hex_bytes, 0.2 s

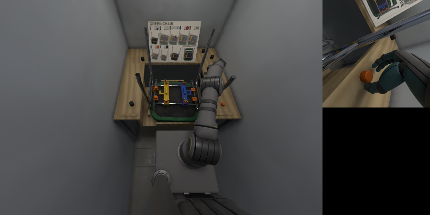R 403 661 669, 26 97 0, -2 1 100, 39, tips 12 14 104, 20 65 106, 5 65 106. Base. Head 0 62. Camera 833, 0 88 47, 100 0 0

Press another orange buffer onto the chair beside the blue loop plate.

81880084D7F180280598080183A7FD8007C58007F67CD805800800800800800
